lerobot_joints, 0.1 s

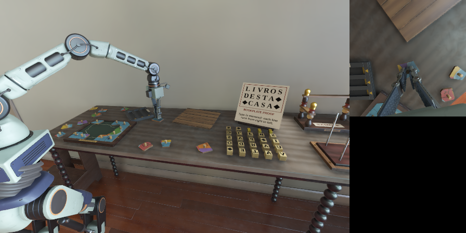R joints 51 59 -14 59 13 62 -9, 379 -551 78, 0 -1 -100, -82 -57 0, 11. Torso joints 337. Base. Camera -556 -602 488, 91 -5 -42, -9 -99 -7
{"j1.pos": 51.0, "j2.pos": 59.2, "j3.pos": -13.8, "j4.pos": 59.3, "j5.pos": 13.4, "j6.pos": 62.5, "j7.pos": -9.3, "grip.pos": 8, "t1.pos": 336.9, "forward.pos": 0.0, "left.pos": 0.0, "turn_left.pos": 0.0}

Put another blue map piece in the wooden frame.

{"j1.pos": 46.5, "j2.pos": 51.9, "j3.pos": -14.8, "j4.pos": 72.8, "j5.pos": 14.3, "j6.pos": 57.0, "j7.pos": -3.6, "grip.pos": 5, "t1.pos": 336.8, "forward.pos": 0.0, "left.pos": 0.2, "turn_left.pos": 0.0}
